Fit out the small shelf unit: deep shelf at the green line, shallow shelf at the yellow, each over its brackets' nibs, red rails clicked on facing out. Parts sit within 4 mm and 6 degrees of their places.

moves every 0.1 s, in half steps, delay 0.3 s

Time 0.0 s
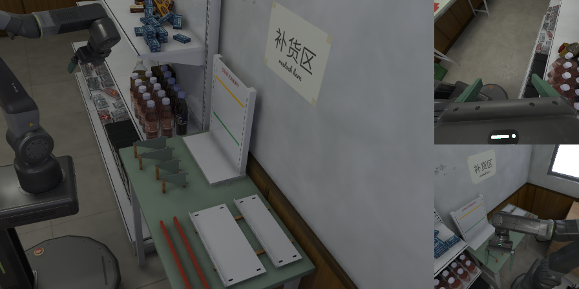C539 R385672571447573543565503576110e344600493

hold
B501497499
B504489497
B507478494
B510467491
B514457489
B516449487
B518443485
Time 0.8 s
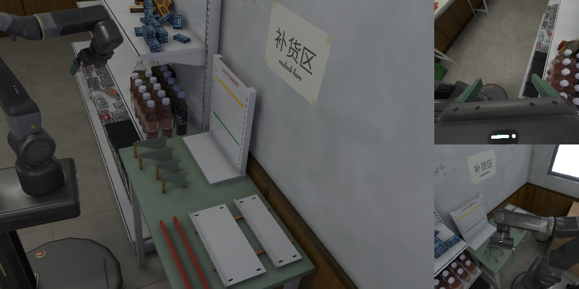C539 R390672566447573543566503575110e347600490

B519439483
B520437483
B520437483
B520438483
B519441484
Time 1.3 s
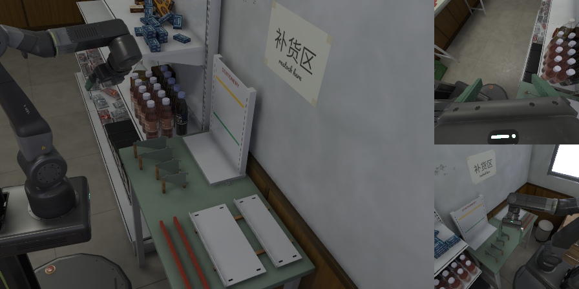C539 R412672539450573546570503572110e364600466

B517447486
B514455488
B511463490
B509473492
B506484495
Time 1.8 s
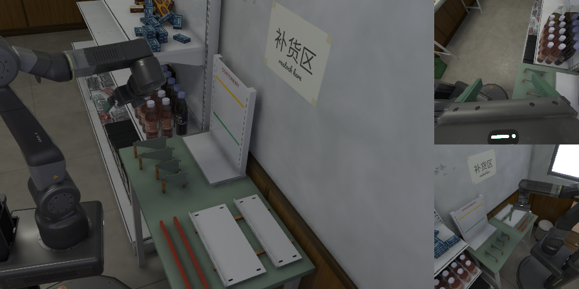C539 R434671508452573549574503568110e383600438

hold
hold
hold
hold
hold
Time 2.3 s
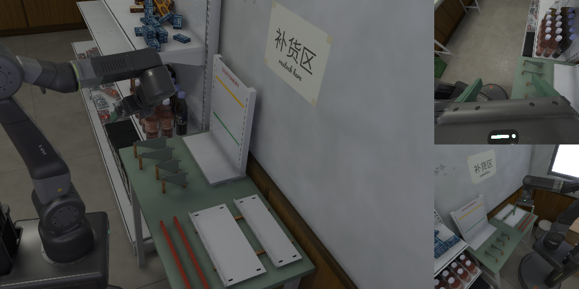C539 R441672498453573550575503566110e389600427

R502502504499490490495
R503504510498478478490
R505508518498466468500
R505512520499458464486
R504514522497454462500
